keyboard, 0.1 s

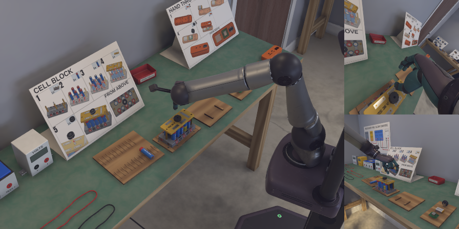R 37 1101 1281, -8 96 25, 18 -23 96, 44, tips 15 17 124, 24 76 125, 6 76 125, -10 40 67, -22 39 60. Base. Camera 1235, 1 68 74, 100 -2 0

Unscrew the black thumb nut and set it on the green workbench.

> r3 s9 k2 e1 l1
